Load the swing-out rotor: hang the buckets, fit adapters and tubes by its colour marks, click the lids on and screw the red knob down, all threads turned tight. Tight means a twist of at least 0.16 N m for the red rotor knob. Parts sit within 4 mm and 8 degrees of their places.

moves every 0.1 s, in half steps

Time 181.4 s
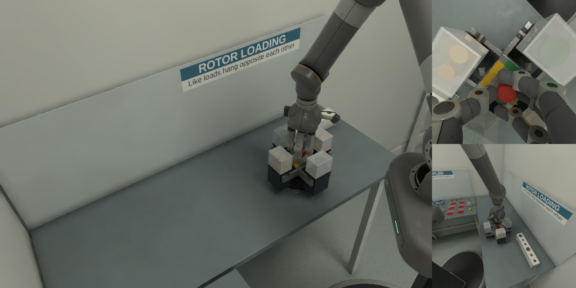C541 R556716483499600500452499412026t500478674i530498673m500528678r470496673e590562446

R500500496501612498500i500499500m500482495r500499500
R498498495500612500500
R497498496500610500500t500518493i500499500
R497500496501610498500
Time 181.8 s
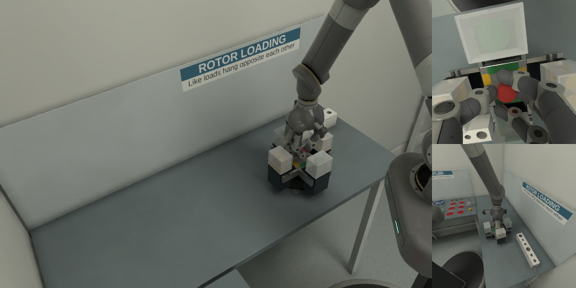C541 R557716483500600499402499478026t500479675i530498673m500528678r470495673e583561442

R497500496501612498500
R496500498500612500500
R496500498500612500500
R496500500501612498500
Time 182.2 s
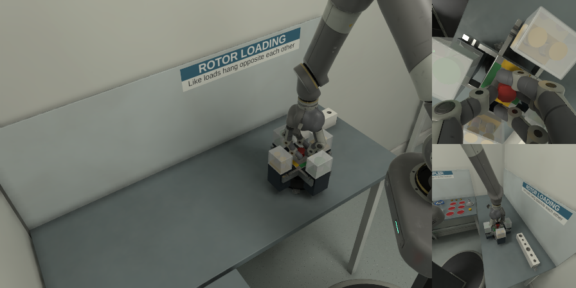C541 R557716482499600500420500560026t500479675i530497673m500528678r470495673e575561437

R496500500501610498500
R496498503500612500500
R498500504500612500500
R498500504501612498500e449516468
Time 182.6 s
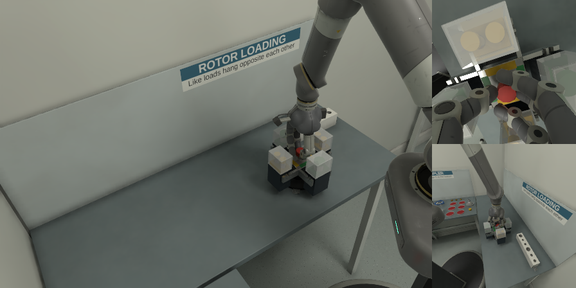C541 R556717481499600500493500600026t500479675i530497673m500528678r470495673e566563432

R500500504501612498500
R500500504500612500500
R502500505500610500500
R502500505500612500500i500499500m500481495r500499500
